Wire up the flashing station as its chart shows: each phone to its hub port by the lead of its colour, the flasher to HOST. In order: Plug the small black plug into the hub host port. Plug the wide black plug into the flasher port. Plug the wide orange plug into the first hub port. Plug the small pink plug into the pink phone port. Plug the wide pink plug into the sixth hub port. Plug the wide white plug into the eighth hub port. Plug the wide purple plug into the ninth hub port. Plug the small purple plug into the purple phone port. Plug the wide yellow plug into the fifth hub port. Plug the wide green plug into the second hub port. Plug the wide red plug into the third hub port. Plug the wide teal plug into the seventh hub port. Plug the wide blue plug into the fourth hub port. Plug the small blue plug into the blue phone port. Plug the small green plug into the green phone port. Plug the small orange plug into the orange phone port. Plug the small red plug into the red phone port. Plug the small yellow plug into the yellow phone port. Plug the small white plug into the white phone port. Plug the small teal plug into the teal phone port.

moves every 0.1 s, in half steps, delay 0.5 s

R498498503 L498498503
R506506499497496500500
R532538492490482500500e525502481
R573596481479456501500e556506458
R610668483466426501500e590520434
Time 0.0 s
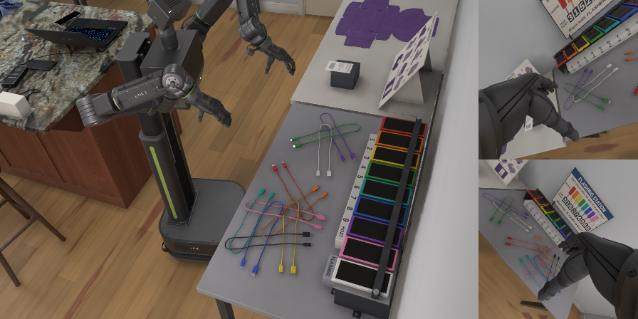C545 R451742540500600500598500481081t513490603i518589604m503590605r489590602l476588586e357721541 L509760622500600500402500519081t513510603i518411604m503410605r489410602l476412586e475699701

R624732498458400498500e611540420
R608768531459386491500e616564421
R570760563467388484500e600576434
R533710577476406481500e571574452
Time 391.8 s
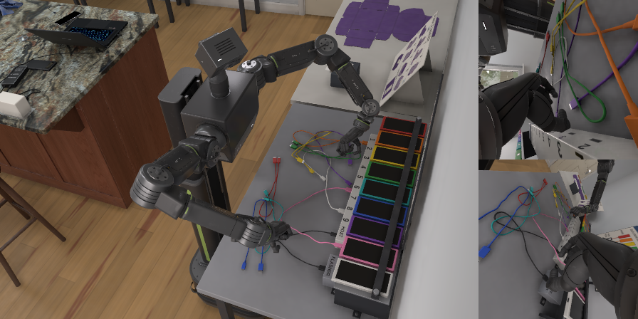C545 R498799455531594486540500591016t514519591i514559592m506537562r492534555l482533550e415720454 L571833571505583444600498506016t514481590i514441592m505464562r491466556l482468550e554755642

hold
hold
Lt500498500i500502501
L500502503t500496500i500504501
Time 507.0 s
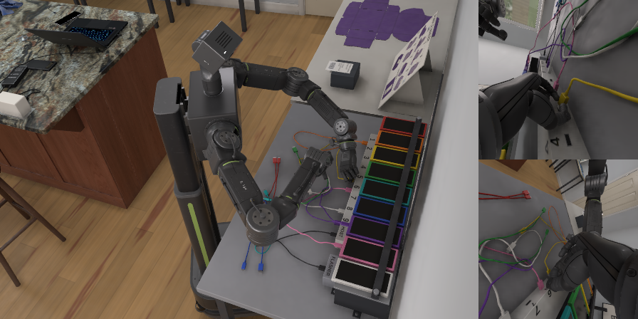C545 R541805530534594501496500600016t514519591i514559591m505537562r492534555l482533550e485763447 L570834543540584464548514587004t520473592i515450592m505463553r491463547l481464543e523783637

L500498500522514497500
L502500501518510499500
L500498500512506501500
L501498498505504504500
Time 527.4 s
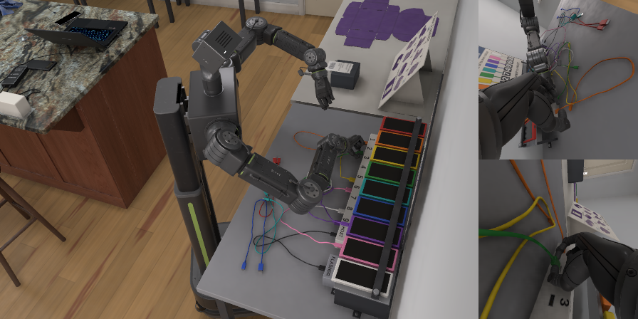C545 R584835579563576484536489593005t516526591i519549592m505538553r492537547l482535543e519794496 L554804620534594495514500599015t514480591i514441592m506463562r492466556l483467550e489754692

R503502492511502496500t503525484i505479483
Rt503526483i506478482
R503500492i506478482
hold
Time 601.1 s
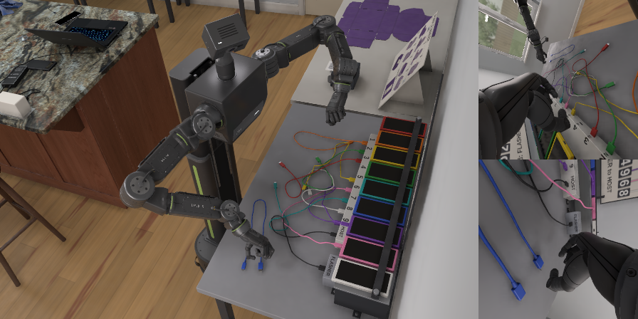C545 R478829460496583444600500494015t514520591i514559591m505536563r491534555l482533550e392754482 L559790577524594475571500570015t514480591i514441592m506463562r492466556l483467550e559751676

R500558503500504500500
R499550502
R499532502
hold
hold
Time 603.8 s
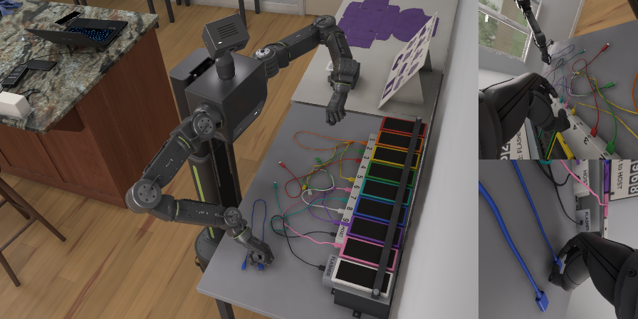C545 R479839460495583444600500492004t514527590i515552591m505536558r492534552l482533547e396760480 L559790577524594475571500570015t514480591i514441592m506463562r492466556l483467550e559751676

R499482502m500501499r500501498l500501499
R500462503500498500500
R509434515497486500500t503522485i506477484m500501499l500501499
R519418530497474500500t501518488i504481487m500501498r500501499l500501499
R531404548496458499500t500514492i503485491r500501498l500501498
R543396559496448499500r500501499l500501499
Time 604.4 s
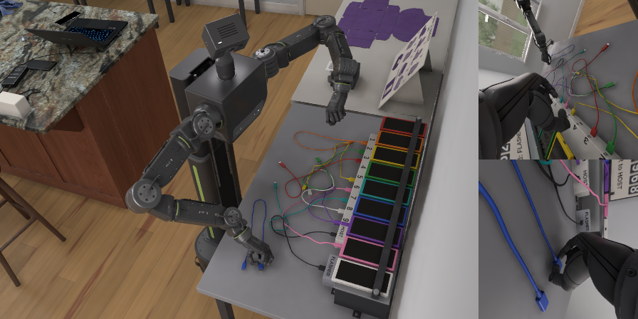C545 R479839460495583444600500492004t515528590i515552591m505536554r492533549l482533544e396760480 L559790577524594475571500570015t514480591i514441592m506463562r492466556l483467550e559751676

R549392567494442498500t501516490i503483489
R554394570494438498500t502519488i503481487m500500501r499501500
R559402577494434498500t503521486i504479484
R567412583494432495500t503523484i504477482
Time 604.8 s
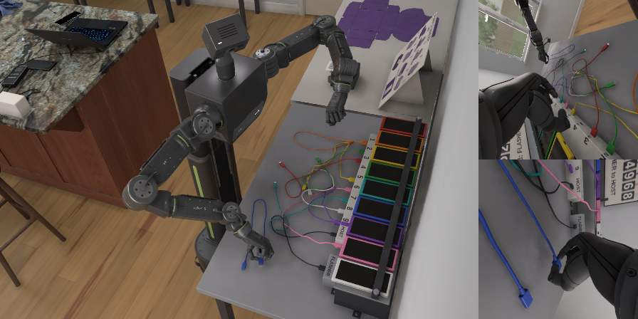C545 R481829463500582443600501501005t516527591i515551592m505538552r492535547l482535543e392754482 L559790577524594475571500570015t514480591i514441592m506463562r492466556l483467550e559751676

R576432591495432493500t504524483i505476481
R585448595497434495500
R590462599497434495500
R593468599497436495500e602588458
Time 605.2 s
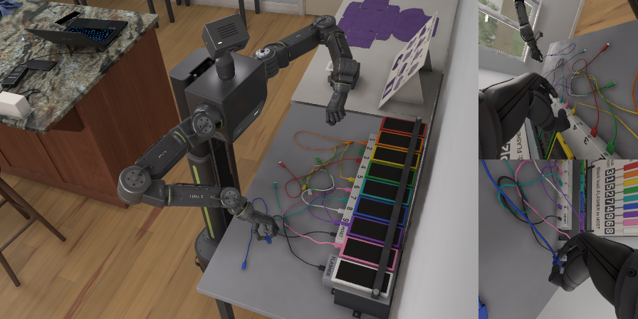C545 R490812473518581444595501533005t514527590i516551592m505538552r492536547l482536542e391749483 L559790577524594475571500570015t514480591i514441592m506463562r492466556l483467550e559751676

R592470600498436493500
R593472601498436493500
R592476603498440493500
R592480603498446493500
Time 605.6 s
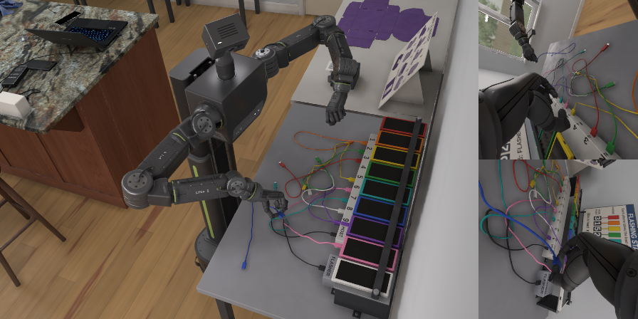C545 R503801488540578452576501565005t515527591i515551592m505538553r491536547l482536542e399758478 L559790577524594475571500570015t514480591i514441592m506463562r492466556l483467550e559751676

R589490603498460496500
R587500606500472497500
R586510608
R584516610
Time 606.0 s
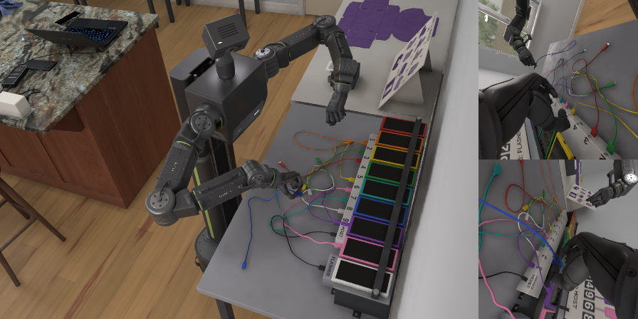C545 R519796505557576469548500588005t515527591i515551592m505538553r491536547l482536542e419771472 L559790577524594475571500570015t514480591i514441592m506463562r492466556l483467550e559751676

R582520610
R581522607
R576530601
R568542592
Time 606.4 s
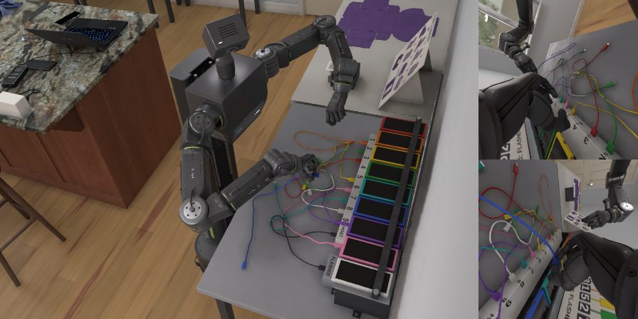C545 R535795522564575482526500596005t516527591i515551592m505538553r491536547l482536542e443780474 L559790577524594475571500570015t514480591i514441592m506463562r492466556l483467550e559751676

R556556577
R543566565
R533574549
R526578538
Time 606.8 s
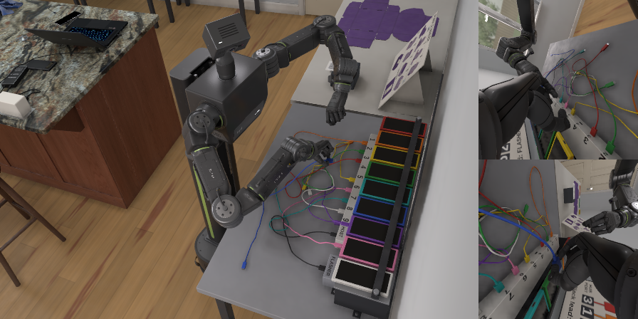C545 R549799540564575483525501597005t516527591i515551592m505538553r491536547l482536542e464786482 L559790578524594475571500570015t514480591i514441592m506463562r492466556l483467550e559751676

R523578529
R522576520
R521570512
R522564504
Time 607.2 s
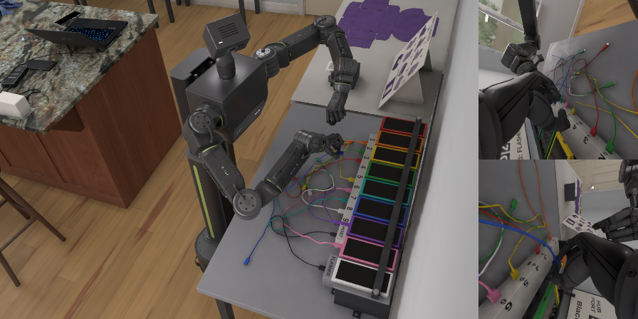C545 R559808553564575483525501597004t516528591i515551592m505538553r491536547l482536542e474793492 L559791578524594475571500570015t514480591i514441592m506463562r492466556l483467550e559751676

R524558496
R523554490
R523548487
R520542488
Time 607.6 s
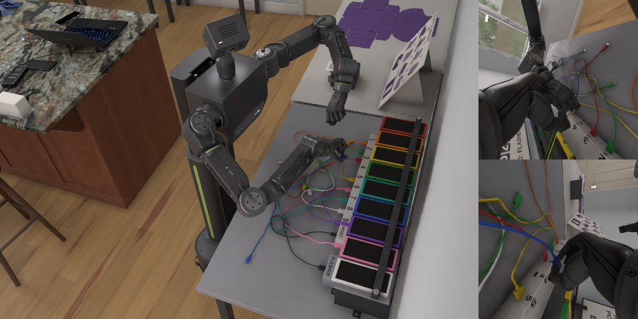C545 R564821558564575483525501597004t516528590i515551592m505538553r491536547l482536542e475798497 L559790578524594475571500570015t514480591i514441592m506463562r492466556l483467550e559751676

R513528490t501522485i505478483
Rt500517489i504482487m500500499
Rt500513493i503485491m500501498r500501499
Rt500510495i502488493m500500499
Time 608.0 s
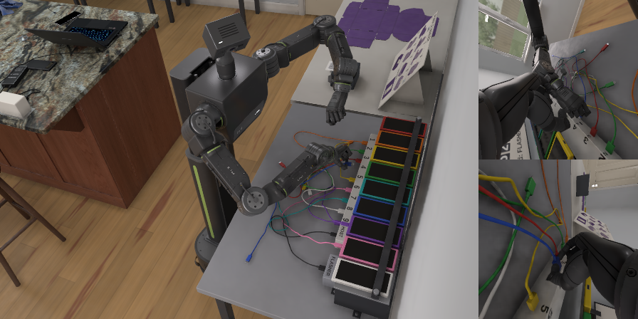C545 R568831558564575483525500597004t516528590i515551592m505538553r491536547l482536542e476801500 L559791578524594475571500570015t514480591i514441592m506463562r492466556l483467550e559751676

R497498500
Rm500500501
hold
hold
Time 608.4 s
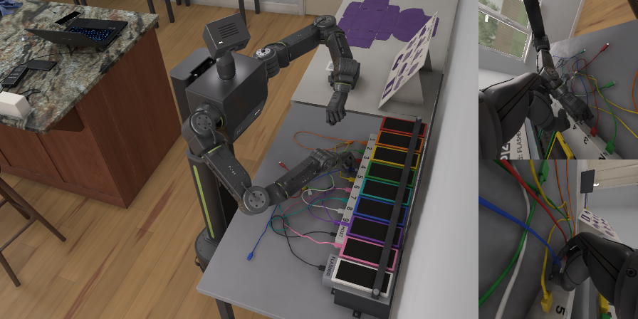C545 R571835557564575483525500597004t514528590i515551592m505538552r491536547l482536542e476801501 L559791578524594475571500570015t514480591i514441592m506463562r492466556l483467550e559751676

hold
hold
Rr500500501
R496498499
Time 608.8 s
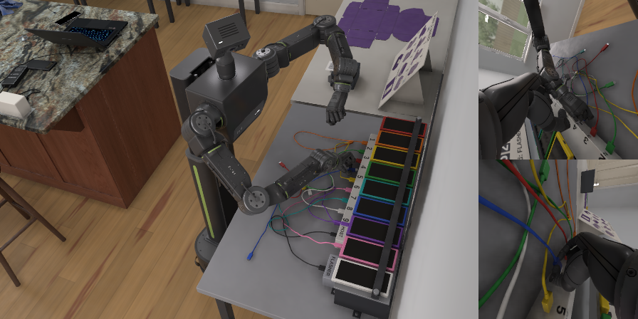C545 R571835557564575483525500597004t513527590i515550591m505538552r491537546l482536542e476801501 L559791578524594475571500570015t514480591i514441592m506463562r492466556l483467550e559751676

hold
hold
hold
R501496498504508508500
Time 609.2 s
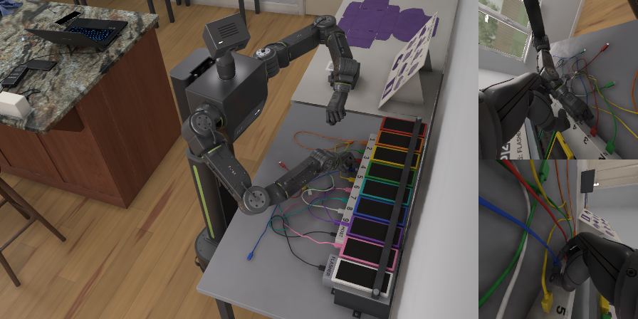C545 R571835557564575483525500597005t513527590i515550591m505538552r491537547l482536542e476801501 L559791578524594475571500570015t514480591i514441592m506463562r492466556l483467550e559751676

R505494497505516517500
R505494497506516515500
R505496497
R502500497
R501500496
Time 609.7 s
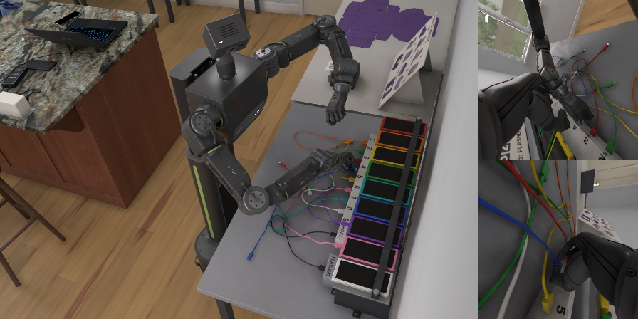C545 R571835556563575483526500597005t513527590i515550591m505538552r491537547l482536542e476801501 L559791578524594475571500570015t514480591i514441592m506463562r492466556l483467550e559751676

R499502494t503511495
R498502493500502503500
R498502493501504506500
R498500493502506507500
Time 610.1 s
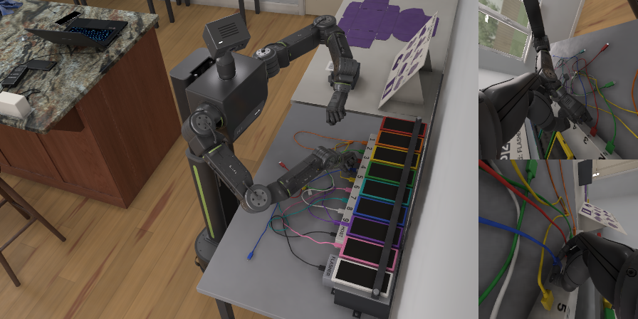C545 R572835556557580481533500595005t513527590i515550591m505538552r491537547l482536542e478801502 L559791578524594475571500570015t514480591i514441592m506463562r492466556l483467550e559751676

R502496497500506510500
R504492498499508512500t503514493i503487492
R507488501497506510500t503517491i503484490
R508490499t503519489i504482488
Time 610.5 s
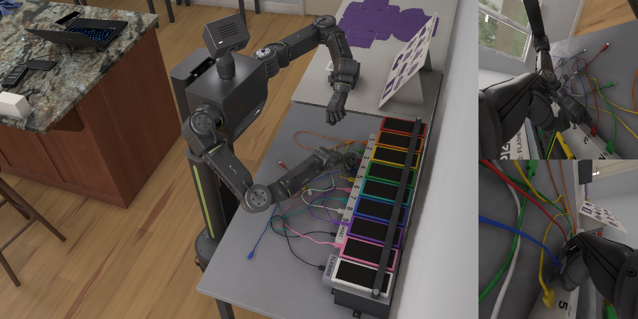C545 R572835555556581480533500594005t514527590i515550591m505538552r491537547l482536542e478801502 L559790578524594475571500570015t514480591i514441592m506463562r492466556l483467550e559751676

R507498498506502499500t503522487i504481486
R505508497511500496500t503524484i505479484
R505510497509500495500t503525483i505478483
R505506497
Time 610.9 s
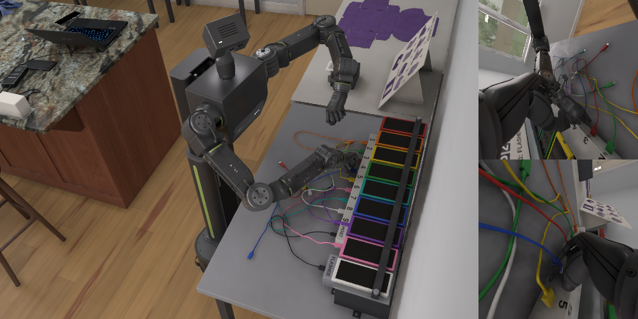C545 R572835555550584478537502593005t514527590i515550591m505538552r491537547l482536542e481799503 L559790578524594475571500570015t514480591i514441592m506463562r492466556l483467550e559751676

R507496495497500500500
R508490496490500503500
R508492496
R507500495499502502500
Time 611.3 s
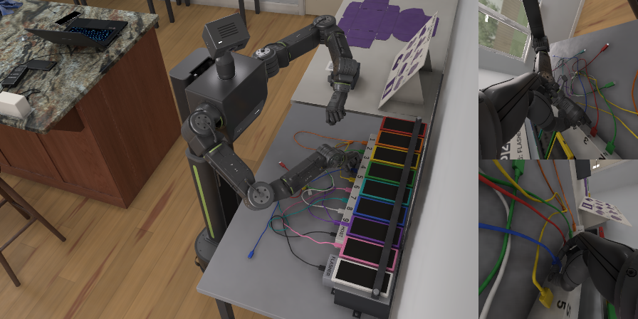C545 R573835555551584481537499593005t515527590i515550591m505538552r491537547l482536542e480800504 L559790578524594475571500570015t514480591i514441592m506463562r492466556l483467550e559751676

R505504494
hold
R504502495501500498500
hold
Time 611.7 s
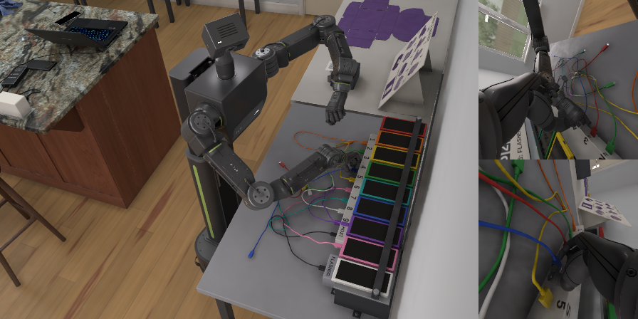C545 R573834555550584478537502593005t517527590i515550591m505538552r491537547l482536542e482799504 L559790578524594475571500570015t514480591i514441592m506463562r492466556l483467550e559751676

hold
hold
R502502497t500514493i502487493
R500502497t500501500i500499500
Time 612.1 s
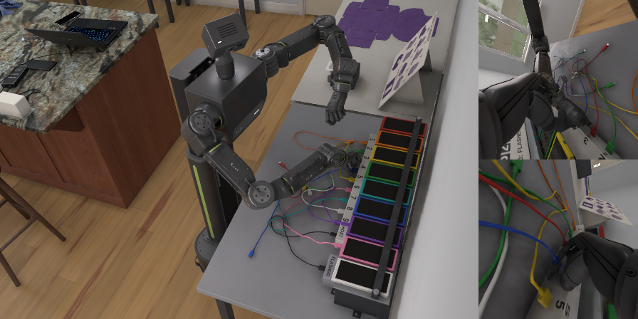C545 R574835555550584479538501593005t516527590i515550591m505538552r491537547l482536542e482799504 L559790578524594475571500570015t514480591i514441592m506463562r492466556l483467550e559751676

R497502500t500499500i499501500
R495502503499500502500t500498500i497502500
R489500507t500498500i499502500
R483500509500502500500t500497500i499502500
R477500510501504498500t499493501i499506500m500499504r500498502l500500502
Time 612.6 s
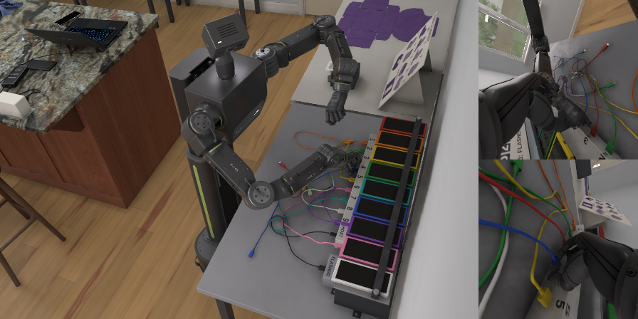C545 R574835555550584479538501593005t517527591i518550591m505538552r491537547l482536542e481799504 L559790578524594475571500570015t514480591i514441592m506463562r492466556l483467550e559751676

R477500510501506498500t498494500i499506500m500499505r500499503l500498504
R484500508t498497500m500500505r500498505l501498505
Rt499501499m500500505r500500504l500499503
Rm500500504r500500502l501498503
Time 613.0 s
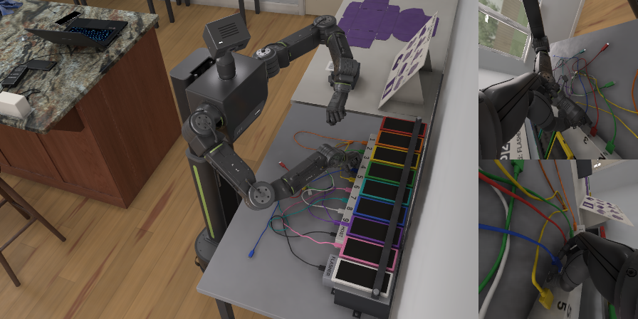C545 R573835556550584479538501593009t516524591i515553591m505538552r491537547l482536542e481800504 L559791578524594475571500570015t514480591i514441592m506463562r492466556l483467550e559751676

Rm500499504r500500502
Rl501499502
Rr500500502
Rt500505500i500495500m500500501r500499502l500501501
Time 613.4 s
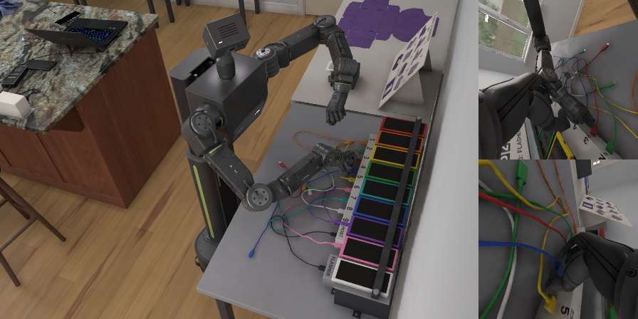C545 R570835557550584478540500592017t515519591i514559592m505538558r491535552l482534547e479802504 L559790578524594475571500570015t514480591i514441592m506463562r492466556l483467550e559751676

hold
Ri501495500
Rt500502500i501495500
Ri501495500
Rt500502500i500495500
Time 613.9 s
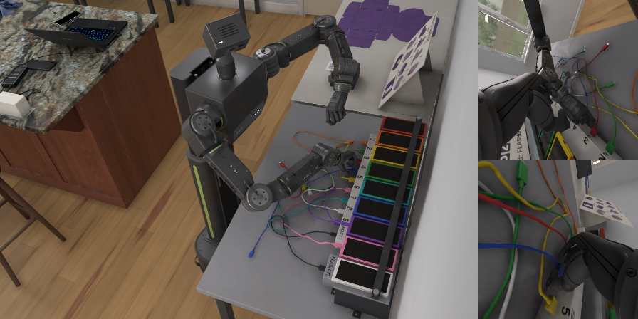C545 R570835557550584478540500592014t515521590i514558592m505537562r492534554l482532549e479802504 L559791578524594475571500570015t514480591i514441592m506463562r492466556l483467550e559751676

Rt500503500i500495500
Rt500503500i500495500
Rt500503500i501495500
Rt500503500i501495499
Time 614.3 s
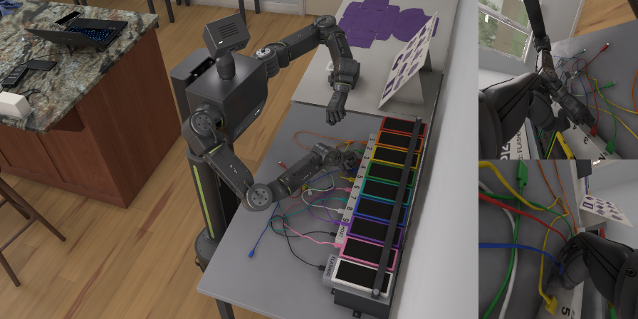C545 R570835557550584478540501592006t515525590i515551592m505537562r492534555l482533550e479802504 L559791578524594475571500570015t514480591i514441592m506463562r492466556l483467550e559751676

Rt500504500
Rt500500499i500499500
Rt501506496i501493496m500500499r500500499
Rt501513493i502488492m500500497r500500498l500500498
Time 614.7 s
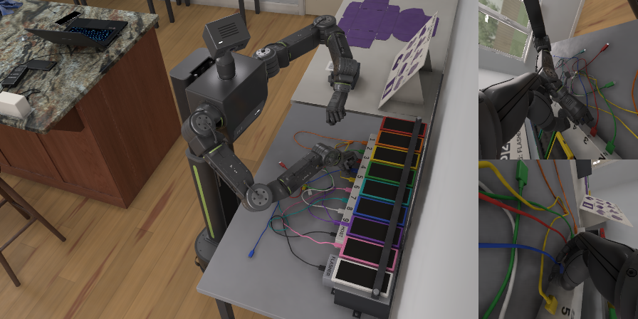C545 R570835557550584478540501592001t515528590i516546592m505537562r492534555l482533550e479802504 L559791578524594475571500570015t514480591i514441592m506463562r492466556l483467550e559751676

Rt502517490i503484488l501500498
Rt502515492i503486490m500500497r500500497
Rt501510495i502490493m500500497l501500498
Rt501508496i501492494r500500498
Rm500500497r500500498l500500498
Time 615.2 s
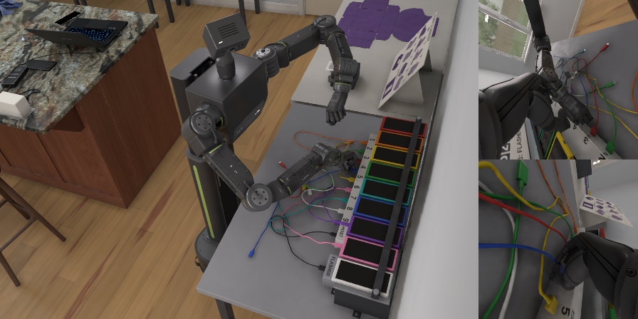C545 R570835557550584478540501592000t515529590i516543592m505537561r492534554l482533549e479802504 L559791578524594475571500570015t514480591i514441592m506463562r492466556l483467550e559751676

Ri501492495r500500498l500500498
R496498499m500500498r500500498
Rm500500498r500500498l500501498
hold
hold
